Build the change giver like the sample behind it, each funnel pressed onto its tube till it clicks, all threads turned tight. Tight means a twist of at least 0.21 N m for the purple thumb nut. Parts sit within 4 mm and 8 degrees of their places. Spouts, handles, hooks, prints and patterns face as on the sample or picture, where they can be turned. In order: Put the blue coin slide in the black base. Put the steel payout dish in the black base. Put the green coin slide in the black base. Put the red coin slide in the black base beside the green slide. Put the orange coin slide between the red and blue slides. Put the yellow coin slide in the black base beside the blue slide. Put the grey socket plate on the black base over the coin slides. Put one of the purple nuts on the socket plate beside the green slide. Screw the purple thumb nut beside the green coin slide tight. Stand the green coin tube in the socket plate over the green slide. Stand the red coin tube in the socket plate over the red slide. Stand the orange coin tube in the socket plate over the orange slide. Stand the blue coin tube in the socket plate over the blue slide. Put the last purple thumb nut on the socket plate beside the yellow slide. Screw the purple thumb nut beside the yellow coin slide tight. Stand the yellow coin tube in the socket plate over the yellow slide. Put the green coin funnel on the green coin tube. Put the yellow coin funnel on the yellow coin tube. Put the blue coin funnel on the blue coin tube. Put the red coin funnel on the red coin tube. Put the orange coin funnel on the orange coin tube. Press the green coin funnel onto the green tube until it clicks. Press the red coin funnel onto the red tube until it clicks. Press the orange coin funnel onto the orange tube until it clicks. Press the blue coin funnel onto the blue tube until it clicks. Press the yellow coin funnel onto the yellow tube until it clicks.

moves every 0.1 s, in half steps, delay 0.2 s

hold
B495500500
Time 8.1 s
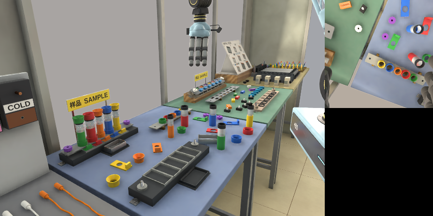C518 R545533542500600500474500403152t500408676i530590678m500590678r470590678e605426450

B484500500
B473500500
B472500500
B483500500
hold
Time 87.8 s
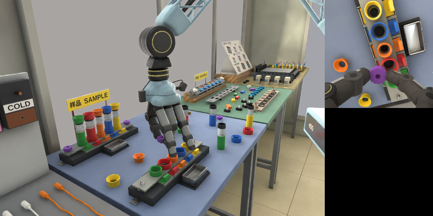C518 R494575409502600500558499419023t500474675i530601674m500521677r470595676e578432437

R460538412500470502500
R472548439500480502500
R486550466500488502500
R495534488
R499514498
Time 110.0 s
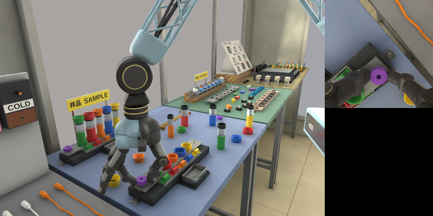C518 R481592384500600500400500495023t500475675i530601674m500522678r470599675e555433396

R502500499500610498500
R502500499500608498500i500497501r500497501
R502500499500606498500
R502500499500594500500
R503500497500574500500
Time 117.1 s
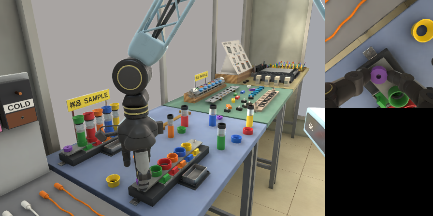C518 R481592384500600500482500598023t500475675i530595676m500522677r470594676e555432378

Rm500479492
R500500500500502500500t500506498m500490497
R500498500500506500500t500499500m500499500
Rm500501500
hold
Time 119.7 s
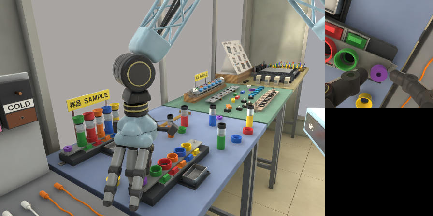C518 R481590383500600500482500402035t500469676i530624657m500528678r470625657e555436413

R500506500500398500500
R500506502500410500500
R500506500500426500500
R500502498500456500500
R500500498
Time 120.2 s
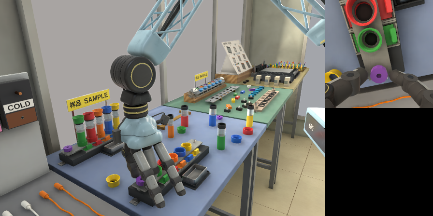C518 R481591384500600501566500425035t500469676i530624657m500528678r470625657e553442426

R500500500500498500500
hold
hold
R500500502498504500500t500501500m500498500
R500500502498508500500t500504500m500495500
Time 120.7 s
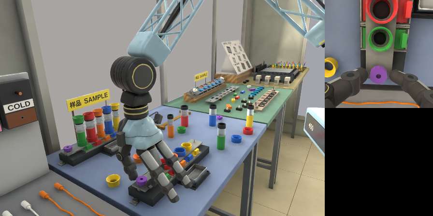C518 R481592383500600501580500439035t500469676i530624657m500528678r470625657e553444429

Rt500508500
R500500500500506500500t500506500m500495500
R500500500500526500500m500500499
R500500500500552500500t500502499m500494498r500499501
R502500500500578500500t500507497i500495505m500485495r500495504
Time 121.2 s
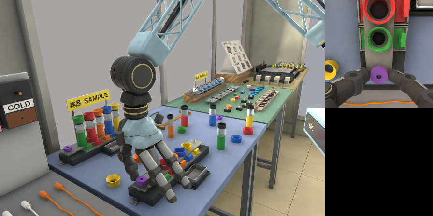C518 R481592384501600500577499436027t500474676i530624657m500525678r470625657e553444429

R502502500500594500500t500512496i500493506m500477492r500493506e502480457
R500500500500602500500t500514495i500493506m500477492r500493506
R500500500500604500500t500514495i500492506r500492506
R500500500500606500500i500492506r500492506
R500500502500606500500i500492506r500492506
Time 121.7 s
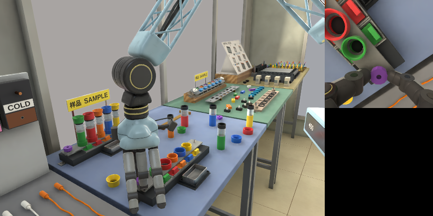C518 R481592384500600500511500401023t500475675i530618663m500522677r470618663e554439420

R500500502500606500500i500492505r500492505
R500500502500606500500i500492505r500492505
R500500502500608500500
R500500500500610498500i500493504r500493504
R500500500500610498500
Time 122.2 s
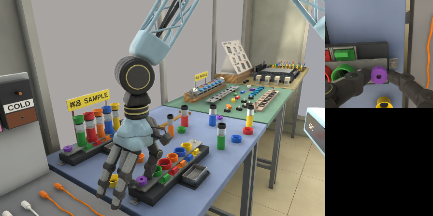C518 R481592384500600500426500433023t500476675i530606671m500522678r470606671e554435406

R501500502500610500500
R501500502502610500500i500497501r500496502
R502500500502610499500
R500500502500608498500i500497501r500497501
R501500502500608500500i500496501r500498501e500500459
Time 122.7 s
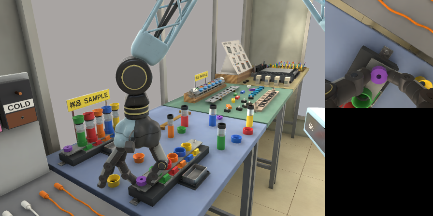C518 R481592384500600500403500524023t500476675i530599675m500522678r470599675e555433393

R501500502500610500500
R502500500500606500500r500497501
R502500500500594498500
R502500500500574498500
R502502500500542500500
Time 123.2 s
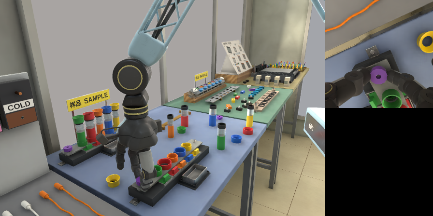C518 R481592384500600500463500593023t500475675i530595676m500522678r470596676e555432381

hold
hold
R500500500m500480492
R500498500500502500500t500507498m500490497
R500498500500504500500t500499500m500499500
R502498500500504500500m500501500
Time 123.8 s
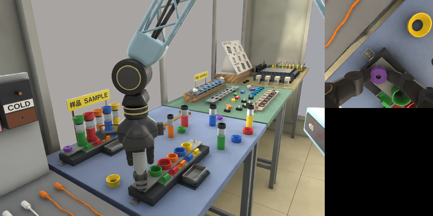C518 R481592384500600500489500599023t500475675i530595676m500522678r470594676e554433376

Rt500499500
R500498500m500501500
R500498500500494500500t500499500i500502499m500501500r500502499
R500498500500468500500t500496500m500504500
R500498500500438500500
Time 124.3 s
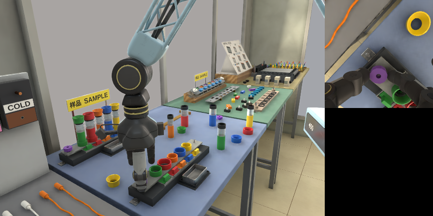C518 R481592384500600500492500600027t500473676i530595676m500524678r470594676e555432376

R500496500500410500500t500497500i500504498r500505498
R500494500500396500500t500499500i500514493r500515492
R500494500500392500500i500521488m500501500r500520488
R500496500500390500500i500520488r500518488
R500498500500390500500i500514490r500515489
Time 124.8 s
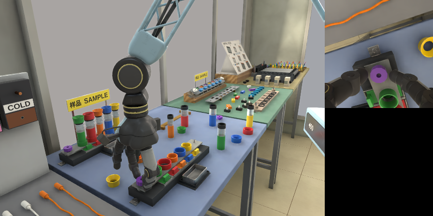C518 R481591384500600500446500584034t500470676i530598674m500528678r470598675e555432383

R500500500500390500500i500509493r500510492
R500500500500392500500i500505495r500507494
R500500500500392500500r500504497
R501500502500392500500i500501499e498508559
R501500502500392500500i500505496
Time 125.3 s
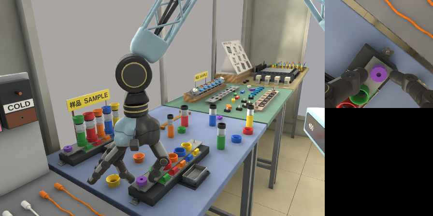C518 R481590383500600501400500493035t500470676i530624658m500528678r470622659e555432394

R500498502500394500500i500505496
R500498498500396498500
R500500498500396498500
R500502502498396500500
R500502502498396500500
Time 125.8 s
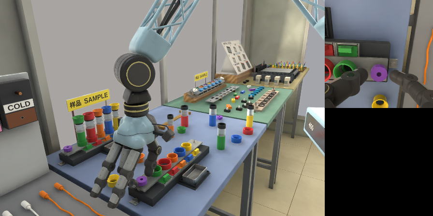C518 R481590384500600501448501415035t500470676i530625657m500528678r470625657e555434408

R500502500500396500500
R498504500500396500500
R500506500500398500500
R500506502500408500500
R500504500500424500500
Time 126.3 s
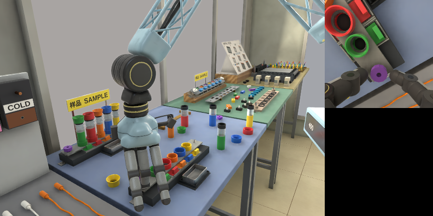C518 R481591383500600500537500407035t500470676i530623658m500528678r470625657e554439421

R500502498500456500500
R500502500500484500500
R500500500
hold
Rt500501500m500498500
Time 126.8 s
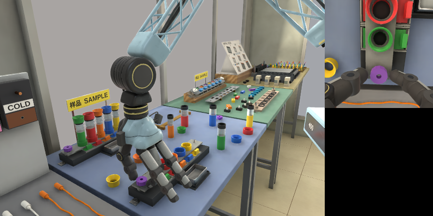C518 R481592384500600500580500440035t500470676i530623658m500528678r470625657e553444429

R502500500500504500500t500505500m500495500
R502500500500506500500t500508500
R500498500500506500500t500505500m500495500
R500498502500506500500t500499500m500495500
R500500500500524500500t500505498i500501499m500490497
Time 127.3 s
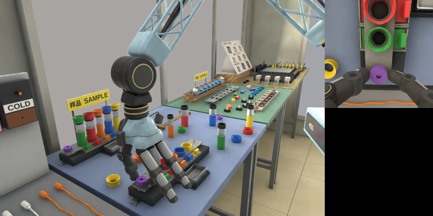C518 R481592384500600500578500437028t500474676i530623658m500525678r470625657e553443429

R500500500500546500500t500518493i500498502m500472488r500496503
R500500500500574500500t500529487i500494505m500457476r500493506
R500500500500592500500t500531485i500491507m500454473r500492507e504482460
R500498500500602500500t500531486i500490507m500454474r500492506
R500498500500604500500i500493505r500492506
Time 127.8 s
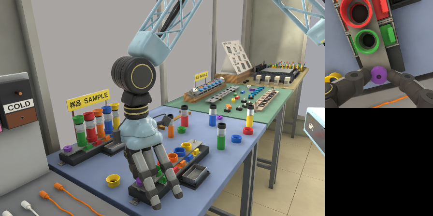C518 R481592384500600500548500412022t500476675i530619662m500522677r470620661e554441424

R500498500500606500500t500530486r500492506
R500498500500606500500i500501499r500492505
R500498500500606500500i500502499r500492505
R500498500500606500500r500496502
R500498502500608500500r500495503
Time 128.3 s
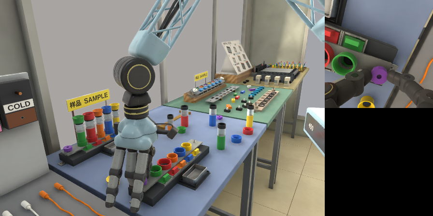C518 R481592384500600500467500406022t500477675i530606672m500522677r470610669e554436412

R500498502500610500500
R500498502502610499500r500495503
R500498502502610499500
R500498502500610500500
R500498502500610500500
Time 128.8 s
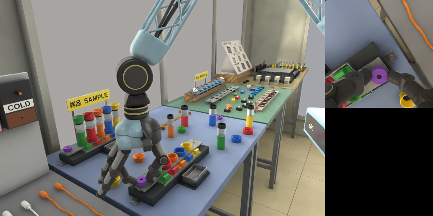C518 R481592383501600500402501483022t500477675i530607671m500522677r470601674e554433398

R501498502500608500500
R501498502500608498500
R501498502500598498500
R501498502500580498500
R501498502502562500500
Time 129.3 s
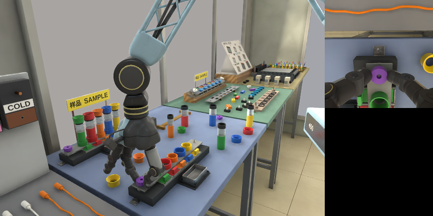C518 R481592383500600500423500564022t500477675i530607671m500522677r470600674e555432385

R501498502502550500500
R501498502500534500500
hold
hold
R501500502500518498500
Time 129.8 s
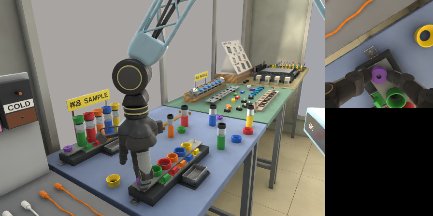C518 R481592384500600500468500595022t500476675i530607671m500522677r470600674e555432378

R502500500500534498500
R502500500500528500500
R502500500500512500500
hold
hold
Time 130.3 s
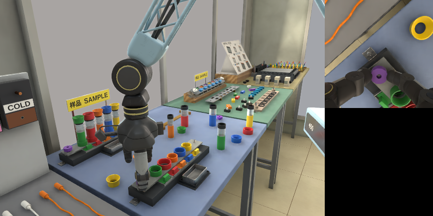C518 R481592383500600500482500598022t500477675i530607671m500522677r470600674e555433376

R500498502500520500500e500500500
R500498502500534500500
R500498502500530500500
hold
hold
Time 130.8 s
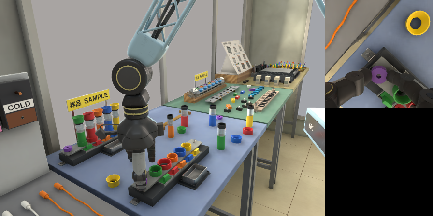C518 R481592384500600501496499600022t500476675i530607671m500522677r470600674e555433375

hold
Rt500516494i500501500m500475490
R500496502t500499500m500499500
Rm500501500
hold
Rt500501499i500499501
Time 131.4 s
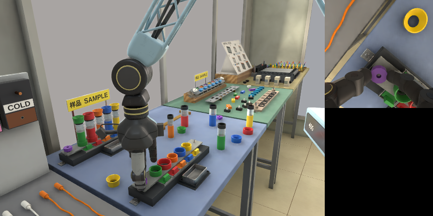C518 R481592384500600501499499600022t500476675i530607671m500522677r470600674e555433375

Rt500500499i500498502m500501500
Rt500496500i500501500m500505500r500502499
R500496500t500491500i500509493m500510500r500513492
R507478506t500487500i500509494m500511500r500518488
R517456515t500492500i500514489r500517488
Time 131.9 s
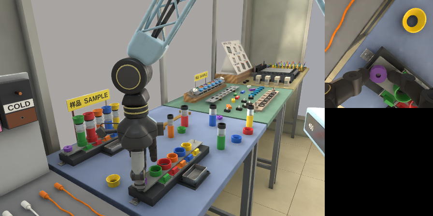C518 R481591384500600501500499600029t500472675i530606671m500525678r470601674e555433375

R542446539500498500500i500513490m500504500
R568448564500496500500i500510491r500508493
R585462581r500506495
R592472587500496500500i500503497
R592482587500496498500
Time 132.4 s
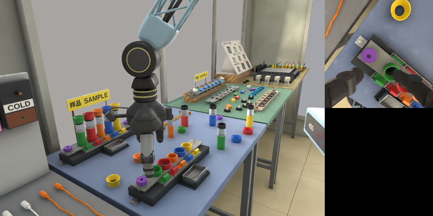C518 R489582391500600501499499600049t500462675i530622660m500535678r470620661e565425378

R593482589500496498500
R593484589500496498500
R593484589500496498500i500505496
R591484589500496498500
R591482589500496498500
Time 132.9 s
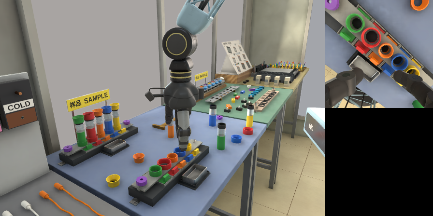C518 R513576413500600500495500600049t500462675i530621660m500535678r470624657e583417388

R591484589502496499500i500501499
R590486586502496499500
R585492581500496498500
R578500575500496498500
R560518558
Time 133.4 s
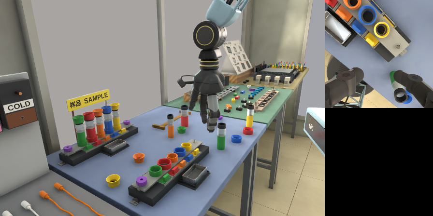C518 R537572435500600500491500600049t500462675i530625657m500535678r470624657e598412394

R538528538
R516524516
R505510505
hold
hold
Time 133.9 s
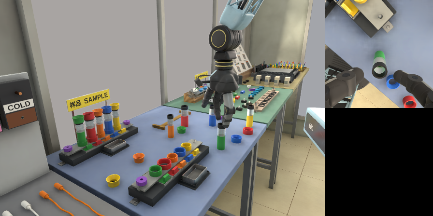C518 R550576447500600500490500599049t500462675i530625657m500535678r470624657e599412399

R500508502m500499500
R501518502t500504500m500496500
R500526502
R500528500500498500500m500496500
R500524500t500504500m500496500
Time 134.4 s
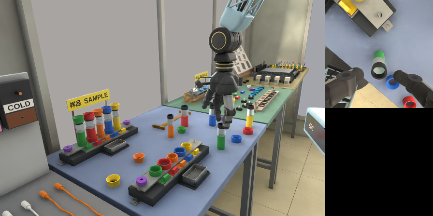C518 R551577447501600500490500599048t500463675i530625657m500534678r470624657e597413400

R500518500t500504500m500496500
R500510500m500496500
Rt500504500m500496500
Rt500504501m500496501
Rm500496501
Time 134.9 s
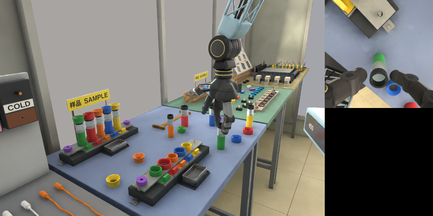C518 R550583447501600500489500599037t500468675i530625657m500529678r470624657e592415403

Rt500504500m500495500
R500496500t500505500m500494500
R495476497t500505500m500494500
R486452488500498500500t500504499i500499501m500493498
R462438464500492500500t500512496i500495504m500480492r500497503
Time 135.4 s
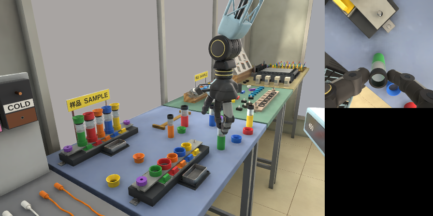C518 R550583447501600500489500599026t500473676i530625657m500523679r470624657e592415402

R434440440500484500500t500520492i500493506m500468484r500493506
R414456425500480500500t500522491i500493506m500466483r500491508
R409470420500480500500t500523490i500492506m500465483r500492507
R407480417500478500500t500523491i500492506r500492506
R405484417500478500500i500492506r500492505
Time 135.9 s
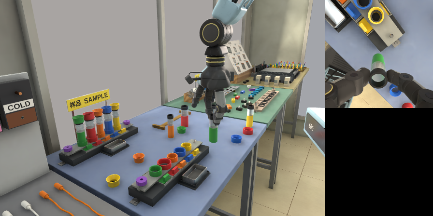C518 R541571439500600501482499598022t500475676i530620661m500521678r470620661e600411395

R405484417500478500500i500492505r500494504
R405484417500480502500i500492505r500494504
R407484417498480501500i500493505r500492505
R409486418498480501500i500492504r500494503
R412492422500480502500i500495503r500497502
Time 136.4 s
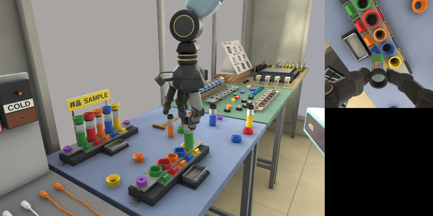C518 R514565416501600502462498592022t500475675i530607670m500521678r470608670e592413389

R421502429500482502500i500500499r500498501
R439518446500486502500i500498501r500497502
R461530466500492500500r500499501
R483524485i500495502r500499500
R493510494500498502500
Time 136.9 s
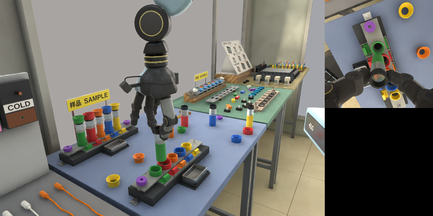C518 R493565398500600502448498585022t500475675i530602673m500521678r470602674e579418385

Rr500502498
Ri500497501r500499500
Ri500498501r500496502
R498502501
R494506500
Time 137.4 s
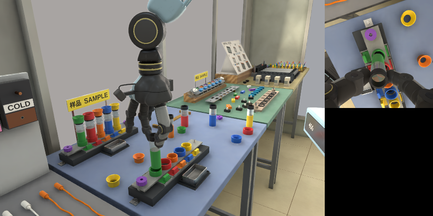C518 R490568396500600502446498584022t500475675i530596676m500521678r470602673e575420384

R494512500498498500500
R498516500
R500518500500500500500
R500520500
R500522500
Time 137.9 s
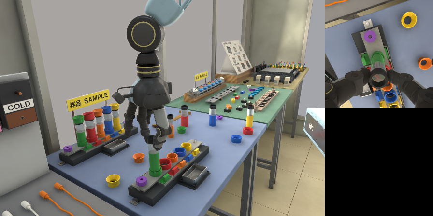C518 R489570396500600501445499584022t500475675i530595676m500521678r470597676e573421385

R500522502
R500518500
hold
hold
hold
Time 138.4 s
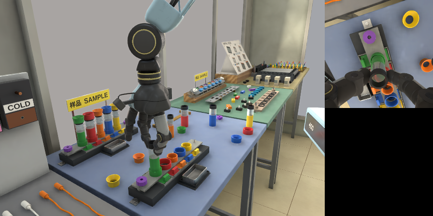C518 R489574396500600502445499584022t500475675i530595676m500521678r470597676e571422385

R500504502t500517494m500473489r500499500
Rt500506498m500490497
Rt500499500m500500501r500501500
R500504500m500501500r500501500
Rt500499500
Rm500500499
Rt500497500m500502499
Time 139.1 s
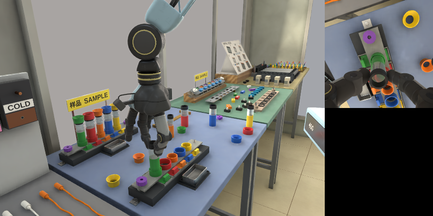C518 R489574396500600502445499584025t500474675i530595676m500522679r470597676e571422385

R500498500t500493500i500510495m500508499r500509495
R500488500t500487500i500519490m500513500r500515491
R500474502t500487500i500520488m500513500r500520487
R501456504500498500500t500491500i500516489r500518487
R503444511500496500500t500496500r500513490
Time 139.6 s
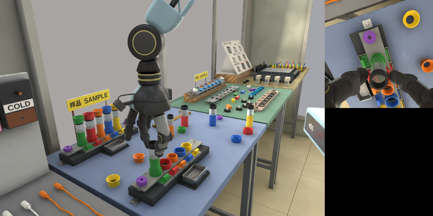C518 R489574396500600502445499584038t500468676i530603673m500529678r470604672e571422384

R512436542500490500500i500507494r500508493
R522440576500482500500r500505496
R527462606500476498500
R531488617499472498500i500506495
R532506621499472498500
